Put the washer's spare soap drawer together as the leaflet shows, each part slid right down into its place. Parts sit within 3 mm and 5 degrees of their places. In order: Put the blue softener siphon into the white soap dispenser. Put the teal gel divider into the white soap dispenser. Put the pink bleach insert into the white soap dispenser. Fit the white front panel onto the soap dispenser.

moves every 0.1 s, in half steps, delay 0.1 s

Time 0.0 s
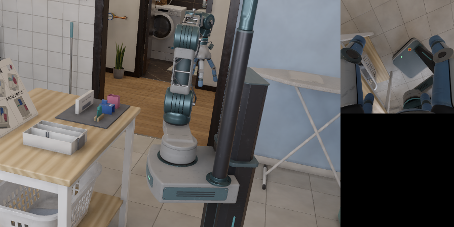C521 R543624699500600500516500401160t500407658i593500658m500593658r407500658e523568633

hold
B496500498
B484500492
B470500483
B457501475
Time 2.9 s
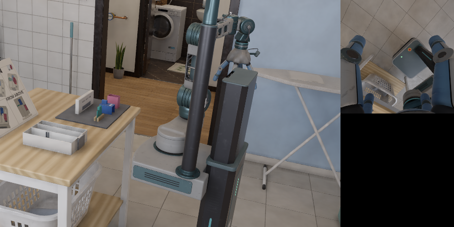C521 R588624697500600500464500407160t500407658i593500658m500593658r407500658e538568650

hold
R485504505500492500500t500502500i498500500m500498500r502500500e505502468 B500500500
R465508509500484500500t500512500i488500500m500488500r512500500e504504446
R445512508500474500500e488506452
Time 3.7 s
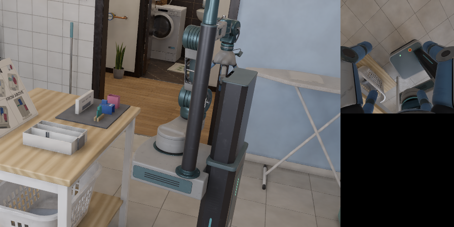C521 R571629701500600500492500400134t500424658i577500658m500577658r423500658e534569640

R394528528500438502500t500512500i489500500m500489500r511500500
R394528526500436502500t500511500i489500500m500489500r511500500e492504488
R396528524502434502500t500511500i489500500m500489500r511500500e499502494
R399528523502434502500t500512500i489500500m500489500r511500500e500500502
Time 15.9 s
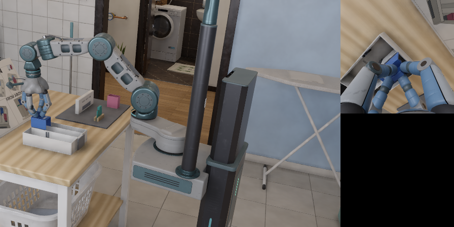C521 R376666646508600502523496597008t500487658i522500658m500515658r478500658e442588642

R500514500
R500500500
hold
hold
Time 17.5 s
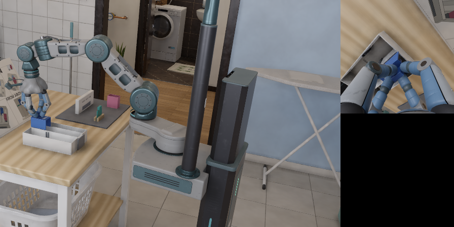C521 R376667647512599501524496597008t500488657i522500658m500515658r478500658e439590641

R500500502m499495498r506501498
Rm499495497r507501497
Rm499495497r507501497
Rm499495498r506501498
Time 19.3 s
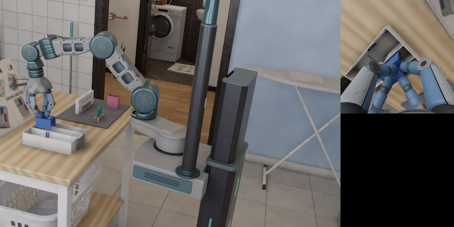C521 R381665645512599500524497597008t500487657i522500658m500515657r478500658e444586642

R502508502
R500510502498500502500
R500512500i496501498m499495498r506501497
R500512500
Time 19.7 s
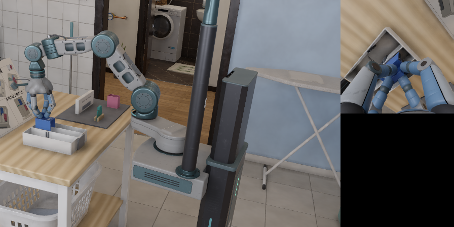C521 R381667645510599497525500597008t500487657i522500658m500515657r478500658e445585644

R500512500
R500510500
R500510500
R500510500
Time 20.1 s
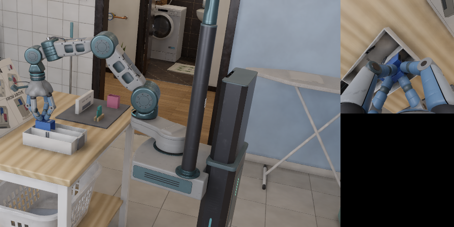C521 R381669645510599497525501597008t500487657i522500658m500515657r478500658e444586644

R500512500
R500512500
R500512500
R500510498
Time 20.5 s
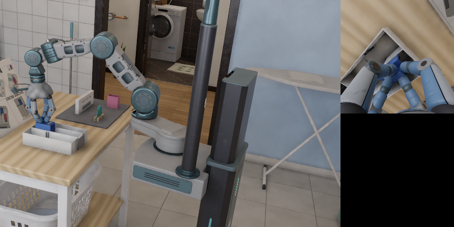C521 R381672645510599497525501597008t500487657i522500658m500515657r478500658e444586644

R500510498
R500512500i496501499m499495498r506501498
R500512500
R500512500
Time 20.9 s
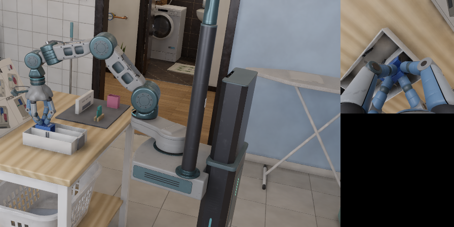C521 R381675645510599497524501597008t500487657i522500658m500515657r478500658e443587644

R500510500i496501498m499495498r506501497
R500510500i496501498m499495498r506501497
R500510500i496501498m499495498r506501497
R500512500i496501499m499495498r506501498
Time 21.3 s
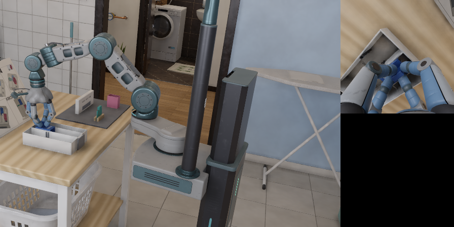C521 R381677645510599497524501597008t500487657i522500658m500515657r478500658e443588644

R502512500i496501499m499495498r506501498
R502510500i496501499m499495498r506501498
Ri496501498m499495498r506501497
Ri497501498m499495498r506501497
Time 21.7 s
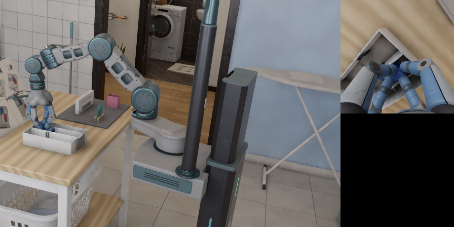C521 R381679645510599497524501597008t500487657i522500658m500515658r478500658e442588644

Ri497501498m499495498r506501497
Ri497501499m499496498r506501498
Ri497501499m499496498r505501498
Rt500501500i499500500m500499500r502500500
Rt500499500i501500500m500501500r499500500
Rt500497500i503500500m500503500r497500500
Rt500495500i505500500m500505500r495500500
Rt500487500i509500500m500511500r491500500
Rt500487500i504500500m500512500r495500500
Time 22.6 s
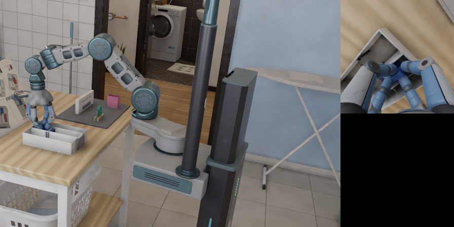C521 R381679645510599497525501597012t500485657i524500658m500517657r475500658e442588644

R500500500t500486500i499500499m500513500r500500499
Rt500488502i497500500m500512502r504500500
Rt500491502i499500499m500509502r502500499
R498502498t500497502i497500498m500501501r504500498
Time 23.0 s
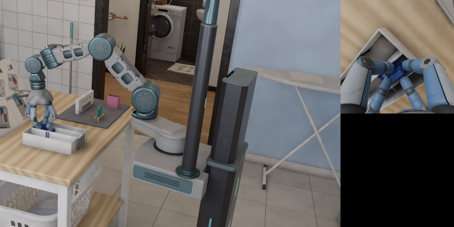C521 R381679646510599497525501597024t500478655i528500657m500522655r471500658e442588644

R500502500t500503500m500499501
R502500502t500504500i498500499m500500501r502500499
Ri499500500
R500498500t500497501i503500501m500506502r497500501
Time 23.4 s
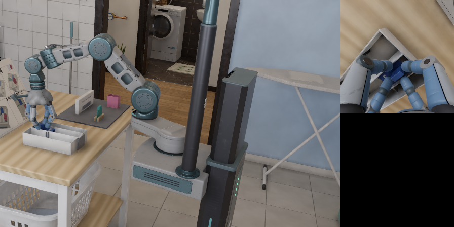C521 R381679645510599497524501597029t500475656i525500656m500522655r475500656e442588644

R500484500i503500502m500507503
R500468502m500508503
R510448512m500504502r499500501
R519438525502500502500t500498500i502500500m500502500r498500501
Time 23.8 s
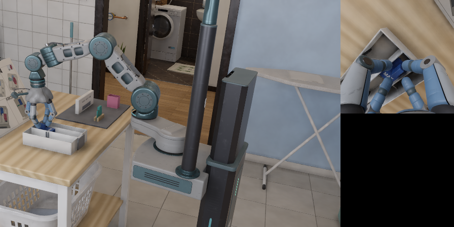C521 R381677645510599497525501597035t500473657i527500657m500527657r473500657e443587644

R540452550i502500500
R558476572502500502500e558476542
R565490584500500502500r499500500
R567494586499500504500
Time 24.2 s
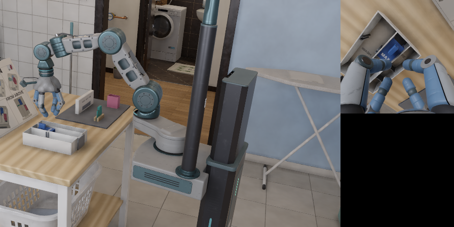C521 R389666655508600498525500597040t500471657i529500658m500530658r471500658e453581649

R563496584501498504500
R565498584
R567496584502500502500
R565496584501500504500
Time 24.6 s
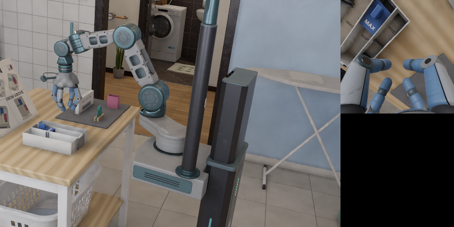C521 R401665671505600498524501597040t500471657i529500658m500530658r471500658e466577658

R565496584
R565498584502500502500
R564500582503500503500
R564502580502500502500
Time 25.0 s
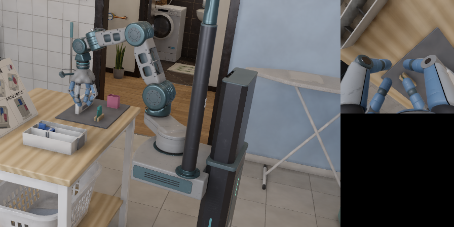C521 R417665691502600499524501597040t500471657i529500658m500530658r471500658e477574664

R559506576502500502500
R552512569e534504532
R535518545e521506525
R518522522e505506513
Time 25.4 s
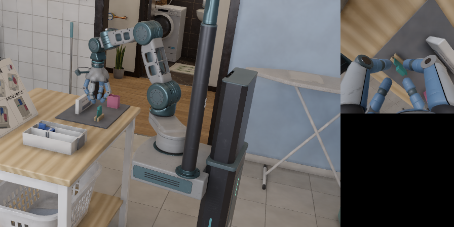C521 R430666707501600500523500597040t500471657i529500658m500530658r471500658e486574670

R505518507
hold
hold
hold
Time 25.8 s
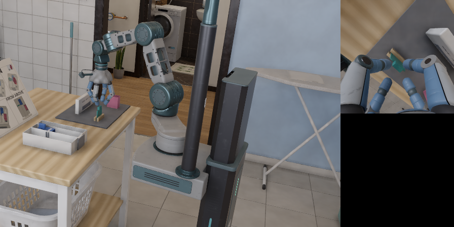C521 R432669710501600500523500597040t500471657i529500658m500530658r471500658e486575672

hold
R500500498500500502500
R500504498
R498512500
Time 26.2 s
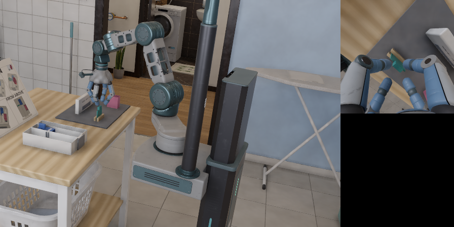C521 R432669710500600500523500597040t500471657i529500658m500530658r471500658e486575672

R498520500500502500500
R498528500
R500528498
R500524500
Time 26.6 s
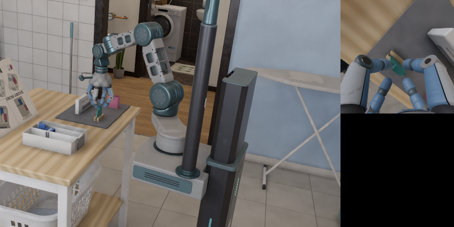C521 R432673710500600500524500597040t500471657i529500658m500530658r471500658e485576673

R500514500
R500506500
hold
hold
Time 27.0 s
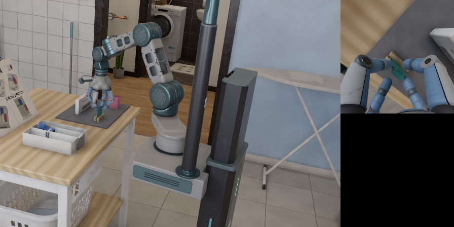C521 R432677710500600500524500597040t500471657i529500658m500530658r471500658e484577674

R500500500t500504500i495500500m500494500r505500500
hold
Rt500504500i495500500r505500500
Rt500504500i495500500m500494500r505500500
Rt500504500i495500500m500494500r505500500
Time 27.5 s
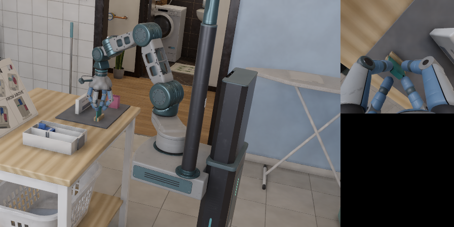C521 R432677710500600500524500597031t500474657i525500658m500525658r475500658e484577674

Rt500499500i495500500m500499500r505500500
Rt500499500i495500500m500500499r505500500
Ri495500500r505500500
Ri495500500r505500500
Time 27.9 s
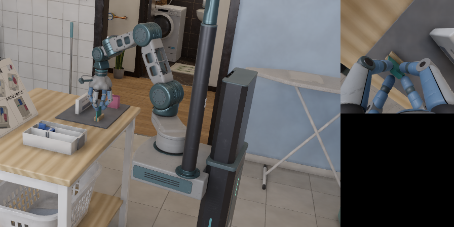C521 R432677710500600500524500597031t500474658i519500658m500524658r481500658e484577674

Ri494500500r505500500
Ri494500500r505500500
Ri494500500r506500500
Rt500503499i497500498m500497499r503500498
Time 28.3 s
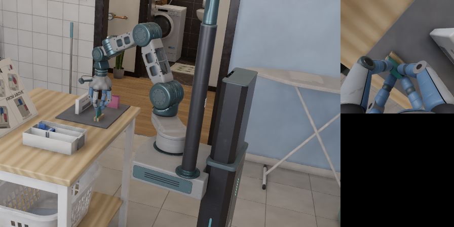C521 R432677710500600500524500597031t500474658i514500658m500524658r485500658e484577674

Ri496500497m500495498r504500497
hold
hold
Rm500499500
hold
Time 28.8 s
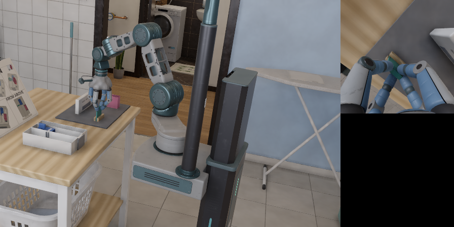C521 R432677710500600500524500597026t500476657i514500658m500520656r486500658e484577674

hold
R500484500
R498464498
R495440493
R490428481
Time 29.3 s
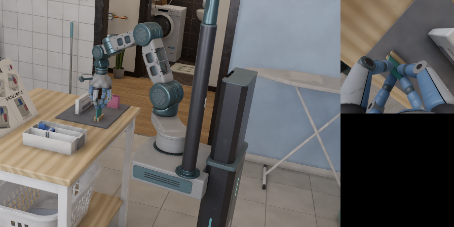C521 R432673710500600500524500597026t500476657i514500658m500520656r486500657e485576673

R475440454500500500500
R459462425
R450482409
R447490406
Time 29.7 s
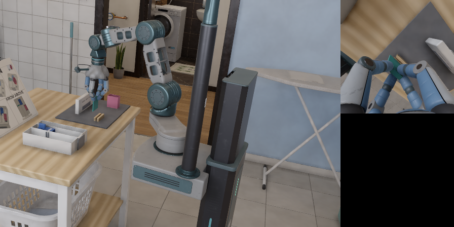C521 R428662703499600500524500597026t500476657i514500658m500520656r486500657e486573666

R449496407
R449496405t500502499i497500499m500498499r503500499
R449496405
R451496407e471504473
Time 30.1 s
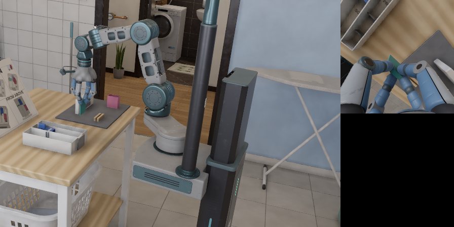C521 R417660683500600500524500597026t500476657i514500658m500520656r486500657e481572658

R449498407
R451498407
R449498407500498502500
R449498407
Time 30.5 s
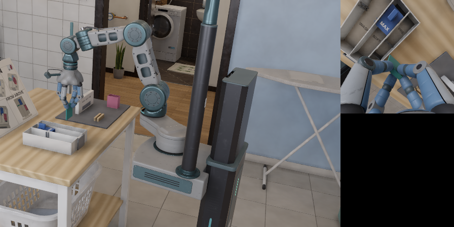C521 R406659663500600500524500597025t500476657i514500658m500520656r486500658e473572652

R450498409
R452502412
R456506419
R463512428
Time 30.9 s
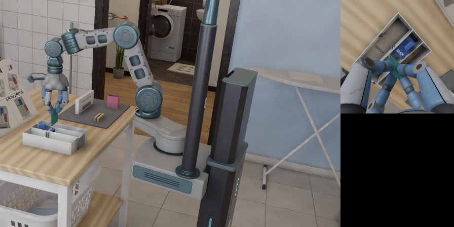C521 R394659641499600500524500597025t500476657i514500658m500520656r486500658e464574643

R474520451
R487524477
R497516495
hold
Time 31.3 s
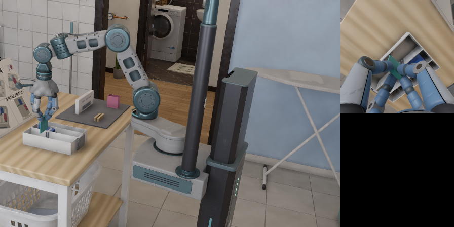C521 R388663630499600500524500597025t500476657i514500658m500520656r486500658e457576638

hold
hold
hold
R501502504498500500500
R501506506496500499500
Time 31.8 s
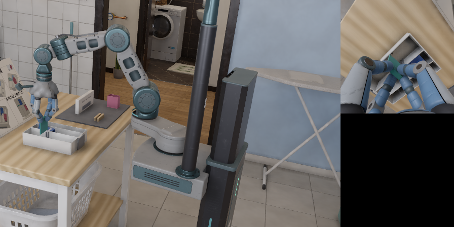C521 R388664630499600500524500597025t500476657i514500658m500520656r486500658e457576638

R501510504
R500512500
R500512500
R500510500
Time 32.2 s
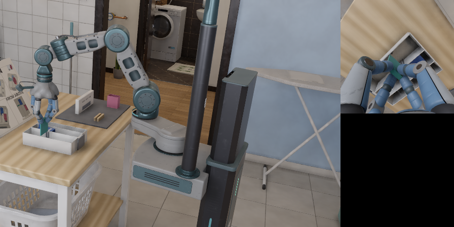C521 R388665631499600498524502597025t500476657i514500658m500520656r486500658e457577639

R502510500
R500512500
R500512500
R500512500
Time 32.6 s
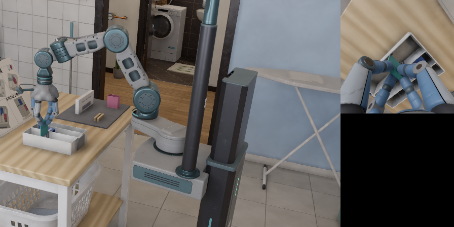C521 R388668631499600499524502597025t500476657i514500658m500520656r486500658e456577639

R500510500
R500510500
R500512500
R500512500
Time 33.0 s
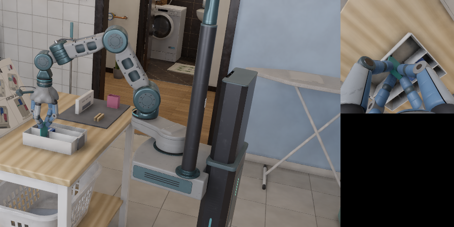C521 R388670631499600498524502597025t500476657i514500658m500520656r486500658e455578639

R500512500
R502510500
R502510500
R500512500
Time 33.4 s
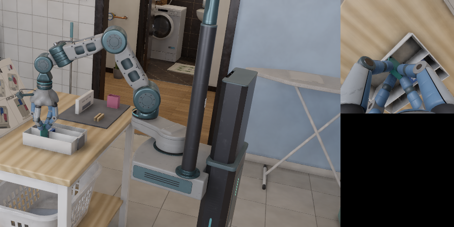C521 R388673631499600498524502597025t500476657i514500658m500520656r486500658e454578639

R498512500
R500512500
R500510500
R500510502
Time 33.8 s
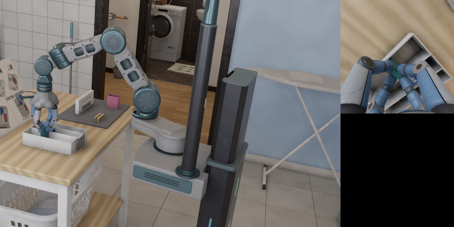C521 R388675631499600499524502597025t500476657i514500658m500520656r486500658e454579638

R500510500
R500510500
R500508500
hold
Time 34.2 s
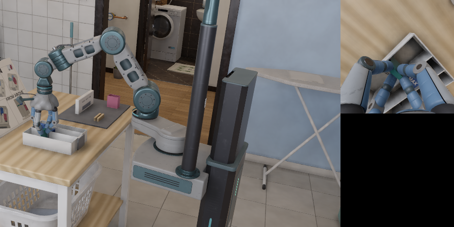C521 R388678631499600498524502597025t500476657i514500658m500520656r486500658e453580638

hold
Ri498500499m500499500r502500499
Rt500501500i499500500m500499500r501500500
Rt500498500i502500500m500502500r498500500
Rt500496500i504500500m500504500r496500500
R500502500t500494500i509500500m500507500r491500500
Rt500494500i513500499m500507500r488500499
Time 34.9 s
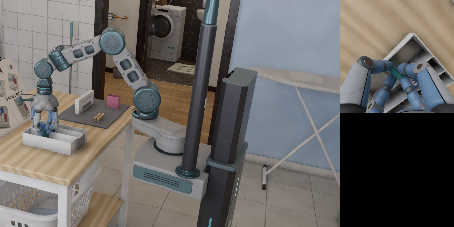C521 R388678631499600498524502597028t500474657i515500658m500521656r484500658e453580638

Rt500494500m500508501
Rt500498501i506500500m500507502r494500500
R500496500t500503500m500501501
R500478500t500505500
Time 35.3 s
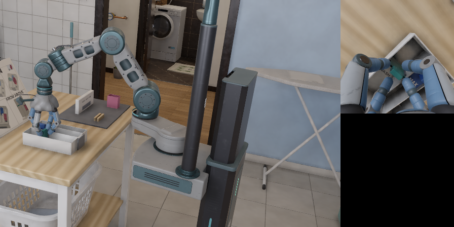C521 R388678631499600498524502597043t500467657i527500657m500529657r473500657e452580638

R504462509m500497500e518494510
R515454536e529488525
R529458566t500491500i509500500m500508500r491500500e537484535
R538474586t500488500i513500500m500512500r488500500e542486542
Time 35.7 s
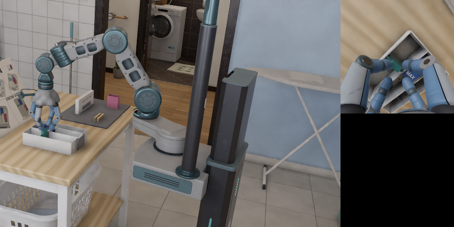C521 R390672634499600499523501597037t500472657i527500658m500528657r472500658e456578641

R542490595t500493500i508500500m500507500r493500500
R543496602500500498500t500490500i512500500m500512500r489500500
R543496604m500508500
R543498602
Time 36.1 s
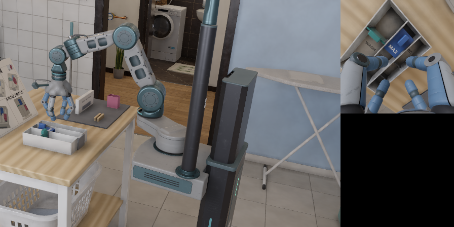C521 R398668654499600498524502597057t500462657i538500658m500538658r462500658e465575650

R545496602
R545496602
R543496602
R543496602
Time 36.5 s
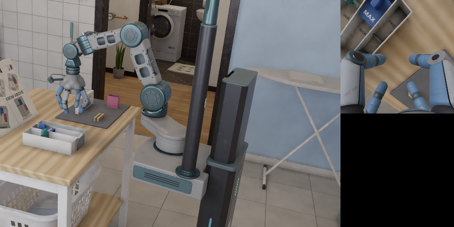C521 R408667675500600498523502597070t500455657i545500658m500545658r456500658e472575658

R543498602
R543498602502500500500e523508544
R543496602e523510544
R545496602e519510543
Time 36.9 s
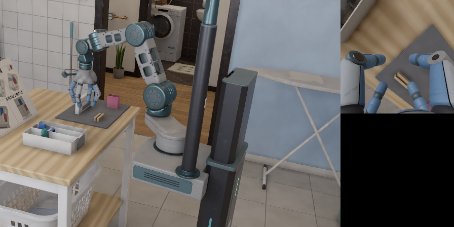C521 R416667694500600498523502597070t500455657i545500658m500545658r456500658e477576667

R544496600e515512544
R543498602502500498500e512516546
R543496602
R544498600
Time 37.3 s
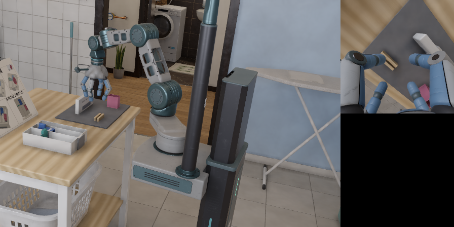C521 R427666719500600499523501597070t500455657i545500658m500545658r456500658e481578677

R544498600
R544500600
R540502597
R537508590
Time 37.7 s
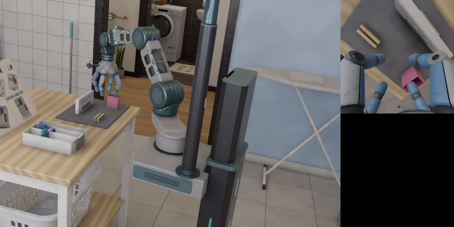C521 R435665737500600499523501597070t500455657i545500658m500545658r456500658e483584688

R532514577
R520522547
R508524520
R501514506
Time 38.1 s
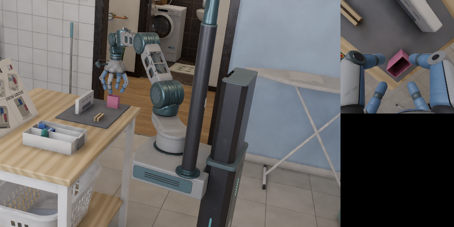C521 R443668756500600499523501597070t500455657i545500658m500545658r455500658e483591697

hold
hold
hold
hold
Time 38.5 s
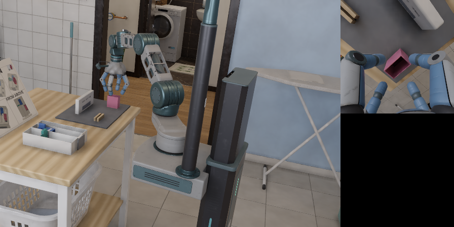C521 R443670757500600500523500597070t500455657i545500658m500545658r456500658e483592698

R500508498
R501518496
R501526496500502500500
R498528498
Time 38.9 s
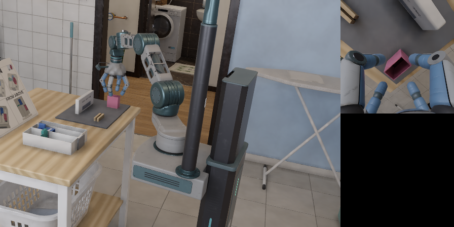C521 R443672756500600500523500597070t500455657i545500658m500545658r455500658e483592698

R498524500
R500520500
hold
hold
